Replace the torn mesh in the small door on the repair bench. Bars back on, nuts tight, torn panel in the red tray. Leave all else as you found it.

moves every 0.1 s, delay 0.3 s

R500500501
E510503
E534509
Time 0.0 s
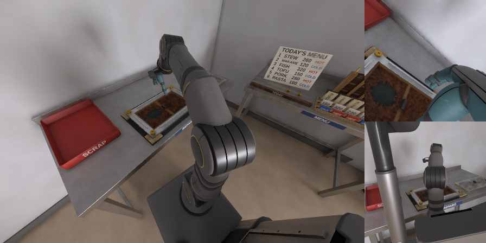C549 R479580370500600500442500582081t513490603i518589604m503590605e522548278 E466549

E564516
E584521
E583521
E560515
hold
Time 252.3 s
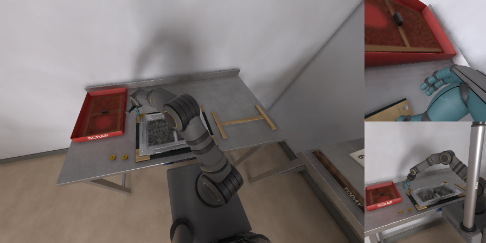C555 R435649375500600499435500576047t523510604i520570605m506570605e506570308 E488554

R508502482t491488500
R499502480t495484501
R491501484t500484501
R484500490t505487501
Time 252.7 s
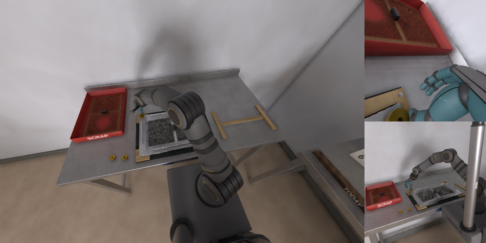C555 R440649374499600500435500576036t510521603i520570605m506570605e509566306 E488554

R482499499t508493500
R482499507t509499500
R487499514t509504501
R493499519t506508501
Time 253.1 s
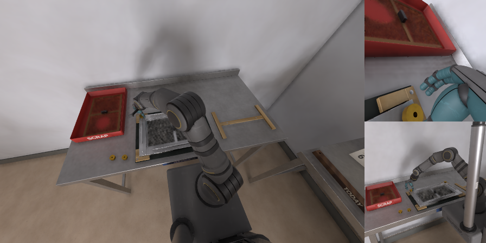C555 R437650369500600500434500575056t505501604i520570605m506570605e506566304 E488554

R503500519t501510500
R511500517t497512500
R518500511t494512500
R521501505t489510500
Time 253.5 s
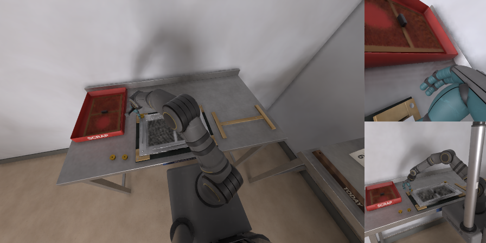C555 R433650373500600499435500576058t519499604i520570605m506570605e505570307 E488554

R521501497t487504500
R517501487t488496501
R514502476t489491501
R511502468t493486501
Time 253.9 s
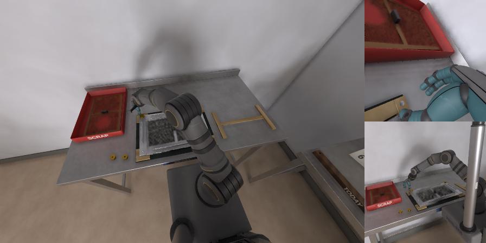C555 R437649376499600500435500576039t520518603i520570605m506570605e508568308 E488554

R507502472t498484501
R503500483t503487501
Rt505496501
Rt505501501
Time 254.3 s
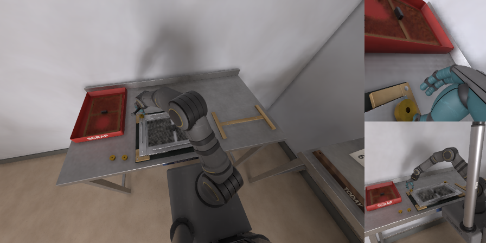C555 R441650369500600500434500575044t506513604i520570605m506570605e509563302 E488554

Rt504503500
hold
R498499503
R492499508t501501500
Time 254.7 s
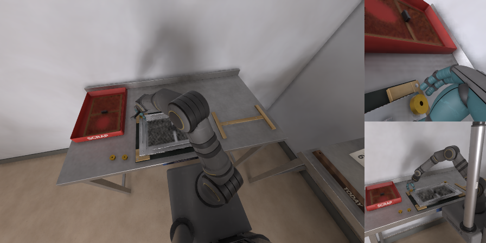C555 R442650366500600500434500575050t511507605i520570605m506570605e510563302 E488554

R485499510
R481500509
R481500508
R483500511
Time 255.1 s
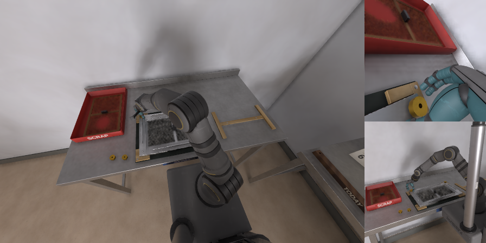C555 R440650368500600500434500575048t512509604i520570605m506570605e508564303 E488554

R487499515t501506500
R494499519t499508500
R502499521t497510500
R510500522
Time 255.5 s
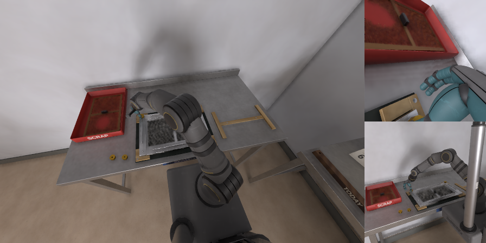C555 R434650371500600499434501575054t515503604i520570605m506570605e505568305 E488554

R517500517t493506500
R522500508t493502500
R522499495t498498500
R520499485t501496500
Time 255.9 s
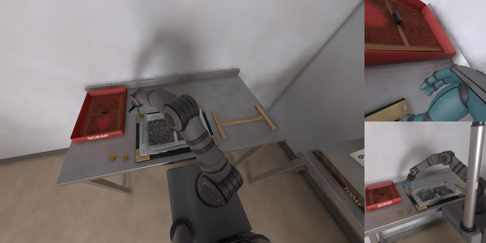C555 R435650377500600499435500576044t513513604i520570605m506570605e506571309 E488554

R514499476
R508500469
R502500471t501498500
R501500480
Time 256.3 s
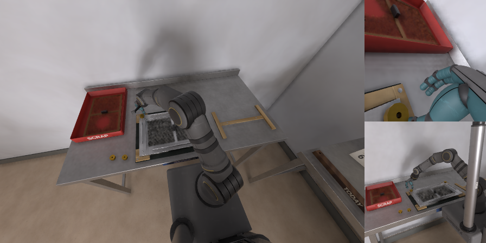C555 R441650374500600500434500576046t512511604i520570605m506570605e509566306 E488554

hold
hold
hold
hold
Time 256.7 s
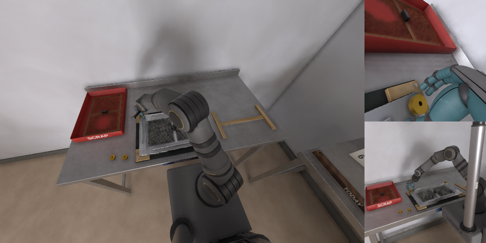C555 R442650366500600500434500575048t513509604i520570605m506570605e510563302 E488554

hold
hold
R501500501
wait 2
R501501500500482499500t500505500i500495500m500495500
R501502500500463499500e537512540
R501501501500445500500t500505500i500495500
R501497502500435502500t500504500i500495500m500495500
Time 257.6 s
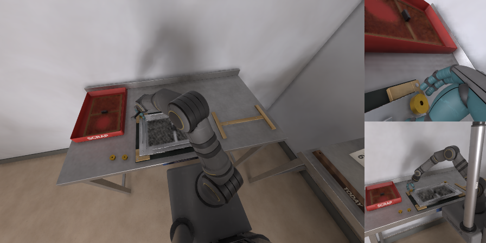C555 R442650366500600500432501574047t513510604i520569605m506569605e510563303 E488554

R500494502499430503500t500504500i500495500m500500501
R500494501499427503500t500504500i500495500m501500500
R502496501500439502500t500504500i500495500
R503499502500460502500t500504500i500495500
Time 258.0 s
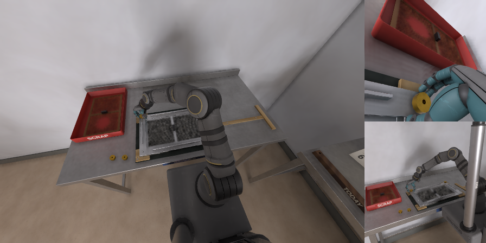C555 R442651366502600500401502517036t513515604i520562605m505565605e525574321 E488554

Rt500504500i500495500
Rt500504500i500495500
Rt500504500i500499500
Rt500504500
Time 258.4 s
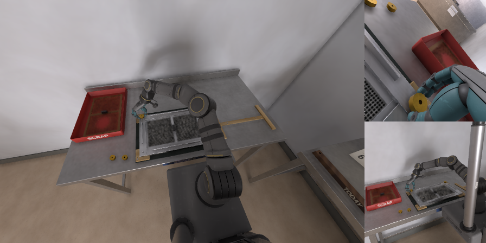C555 R442650366500600500407500463030t513519604i520558606m506566605e524588329 E488554

R501500500500511500500t499500500i500497499
R501500500500529500500t500506498i499493498m500496499
R501499500500547500500t501512496i499490497m500493498
R501500499500558499500t502517495i498489497m499491498
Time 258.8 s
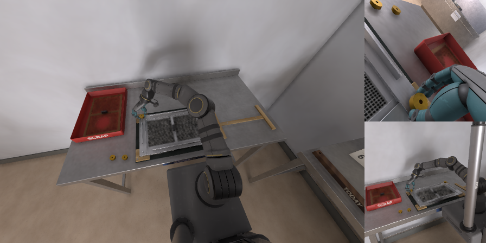C555 R442650366500600500407500464027t513522605i520558606m506566605e524588329 E488554

R501500499500561500500t503514496i499491498m500495499
R500501499500562500500t503511497m500499500
R500500500500562500500t505512497
R500499500500561500500t505514496i498489497m500499500e441475437
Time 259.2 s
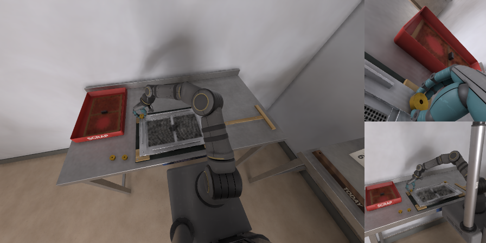C555 R442651366501600500402501519021t511524604i520556605m505558603e525573321 E488554

R500499501501561501500
R500498501501561501500
R499497502502553500500t506514496i498488497
R499497502502536499500
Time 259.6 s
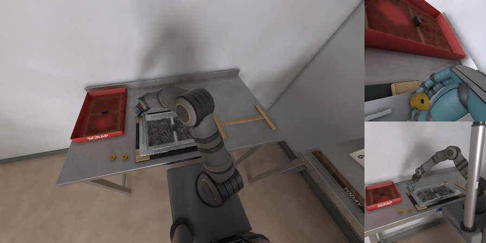C555 R442651366501600498436502577020t511524603i521556606m505558604e509563302 E488554

hold
hold
hold
hold
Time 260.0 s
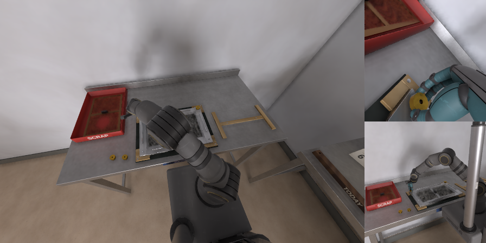C555 R442650366499600499478501598021t512523604i521555606m505558603e497566290 E488554

R499499501500523499500
R499499502500546499500e472527493
R499499502500565499500
R499498502501568499500
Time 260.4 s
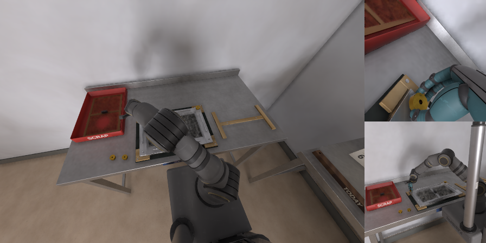C555 R442651366500600499484501599021t512523604i521555606m505557603e495567289 E488554

R499499501501551499500t506517495i498491497
hold
Rt508518495
Ri498491497
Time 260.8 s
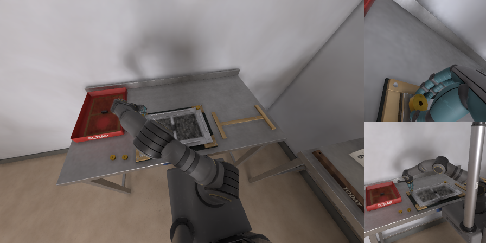C555 R442651367499600500551501586021t511522604i521554606m505557603e485580290 E488554

hold
Ri498490497
Rt502508498i499495499
R501498501t497499500i501500500
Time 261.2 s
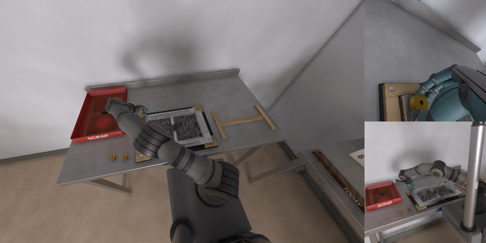C555 R442651366500600500558500581021t513523604i520555606m505558603e484583291 E488554

R501497501t497498500i500501500m500501500
Rt498498500i500502500m500502500
R501499500500489500500t499498500i500503500m500503500
R501501500500470500500t499498500i500504500m500504500
R501501499500452500500t499492500i500511500m500510501
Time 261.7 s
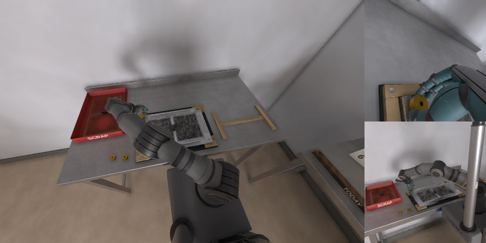C555 R442650367500600500558500581024t512520605i520555606m505558603e484583291 E488554

R502501499500441500500t500491499m500508501
R501500498500436500500i500507499m500505501
R501500499499435500500t501498500m500500501
R501500499500437501500
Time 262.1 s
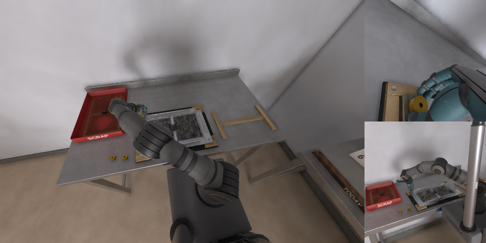C555 R442650367500600500529500596036t512516605i520563606m505565604e489573288 E488554

R501500500500440501500
R501499500500442501500
R500498501500442501500
R501497502500442502500
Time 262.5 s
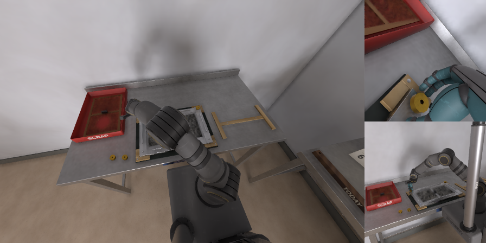C555 R442651366501600499459502591043t512511604i520567605m505567605e503564296 E488554

R501496503499440502500
R501495504499441503500
R501495503499456503500
R502496504500475503500
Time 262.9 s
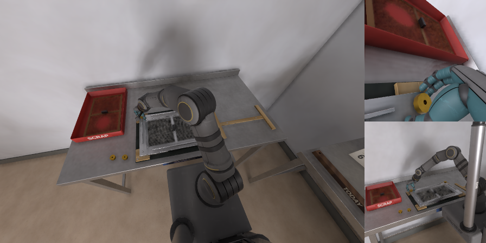C555 R442652365503600500412502548043t513512605i520567605m505567605e522569316 E488554

R502498502
hold
hold
hold
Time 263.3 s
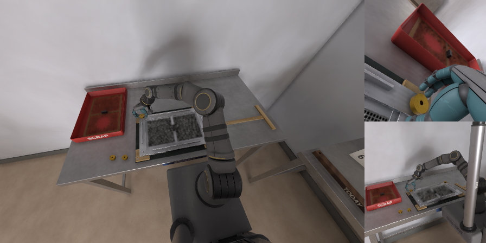C555 R442650366500600500400500503043t513512605i520567605m505567605e529579325 E488554

hold
hold
R500500499
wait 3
R500499500500477500500t500503500i500498501m500497500
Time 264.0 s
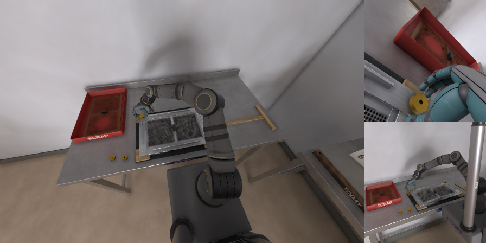C555 R442650366500600500400500503043t513512605i520567605m505567605e529579325 E488554

R500499500500458500500t500505500i500495501m500495500
R501500501500458500500t500505500m500495500
Rt500505500i500494500m500495500
Rt500504500i500493500m500495500
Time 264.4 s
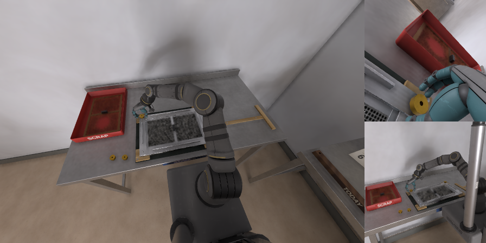C555 R441650366500600500401500484039t513514605i520566606m505564605e528584328 E488554

Rt500504500i500493500m500495500
Rt500504500i500493500m500495500
Rt500504500i500493500m500495500
R501500500500500500500t500505500i499498499m500497500
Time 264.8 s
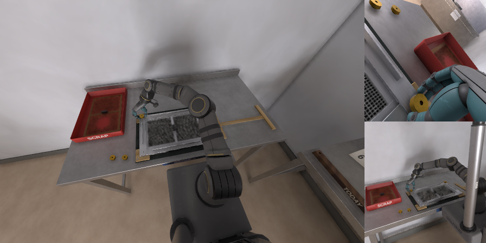C555 R442651366500600500407500463027t513519605i520558606m505558605e525590330 E488554

R501500500500502500500t500504499i499496499m500498499
R501500500500515500500t501510497i498493498m500496498
R501499500500530500500t501515495i499490497m500493497
R501499500500542500500t501512497i499492498m500494498
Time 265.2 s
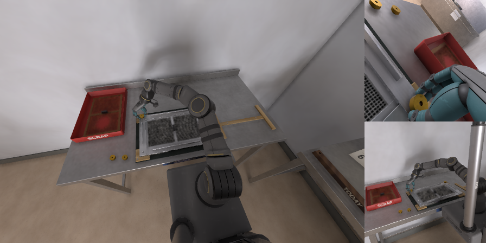C555 R442651366500600500407500463022t513521605i520555606m505556606e525590330 E488554

R501499500500548500500t502513497i499492498
R501500500500549500500m499493498
R501499501500547500500t504513497
R501499502500534501500t504514496i498493498m499492497
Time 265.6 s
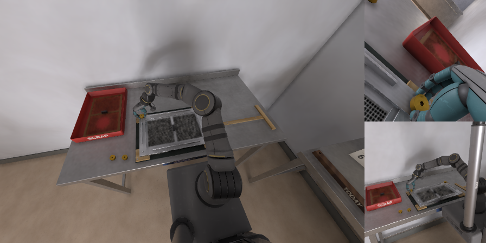C555 R442651366501600500400501500020t511522604i521553606m506556605e528580326 E488554

Rt505515496i498492498m500491497
R502499502t505517495i498491497m500490496
R502499502500502500500
Rt505517495m499490496
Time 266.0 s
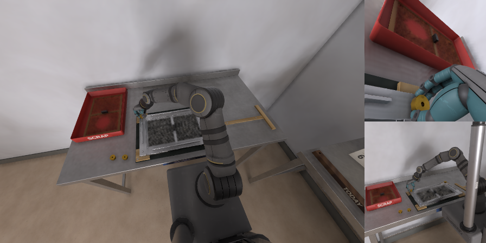C555 R442651366500600500409500541019t511523604i520553606m505556605e524569317 E488554

hold
hold
R502501501500518499500
R502501501500537499500
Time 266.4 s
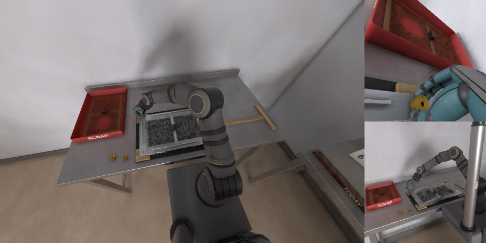C555 R442651366500600500410500543019t511523604i521552606m506556605e523568316 E488554

R502500501500553499500e445481444
R502499501500559500500
R502498502501557500500
R503498502501542500500t507516495
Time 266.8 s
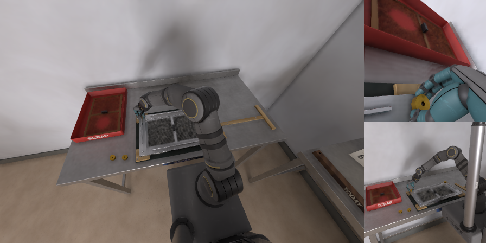C555 R441651366501600499426501568018t511523604i521552605m506556605e514564307 E488554

R503498502
hold
Rt509516495i498493498m498487495
hold
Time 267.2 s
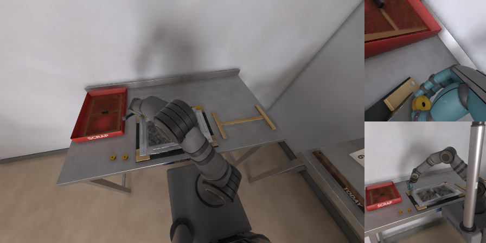C555 R441650366499600499468500595018t510523604i521551605m506557605e501564294 E488554

Rm499488496
Rt504508498i499497499m500494498
R504498501t499500500i500500499m501500500
R503496501t499499500i500501500m500501500
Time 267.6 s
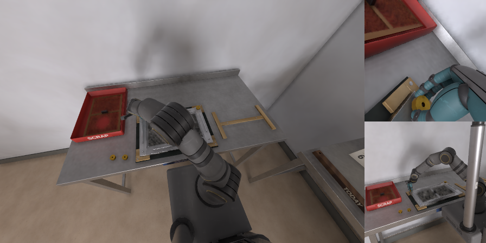C555 R441650366499600500470500595018t511523604i521551605m506557606e500564293 E488554

R503495501500501499500t499499500i500501500m500502500
R502491500500499499500t500498500i499501500m500502500
R500487499500496499500t500497500i499502500m500503500
R498483499500490499500t501491500i499511499m500508500
R495482498500483500500t502487500i499517499m499513499
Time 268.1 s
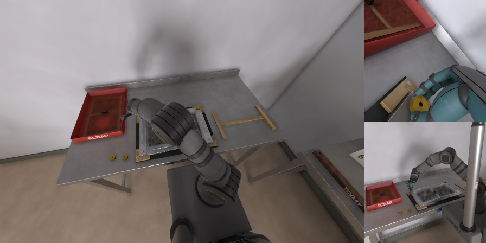C555 R442649366499600500471500596023t510521604i522555606m506559606e500564293 E488554

R493483497500475500500m499510499
R491486497500467500500t502493500i499508500m499505499
R490489496500462500500i500502500
R489491497500459500500t501499500
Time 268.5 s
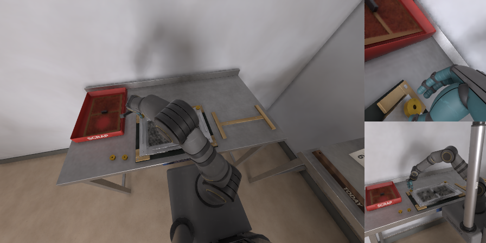C555 R441644366500600500460500592043t511512604i520567605m506569606e505561295 E488554

R488494497500459500500
R488496497500459501500
R489498497499461501500
R490498497499464501500
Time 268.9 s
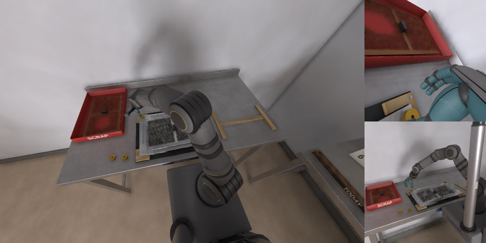C555 R437641364501600500426501568052t512507604i520571605m505571605e514562305 E488554

R493498498499471501500
R495499499500479501500
R498499499500487501500
hold
